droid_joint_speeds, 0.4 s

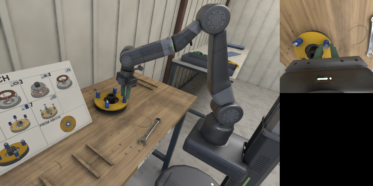R joints -32 35 81 0 64 -50, 524 212 84, 0 0 -100, -99 14 0, 25. Torso joints 411. Base. Camera 71 816 536, 45 -75 -49, -81 -57 13

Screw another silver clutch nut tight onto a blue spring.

[0.00, -0.01, 0.01, 0.01, -0.02, -0.82, 1.00, 0.000, 0.000, 0.000, 0.000]
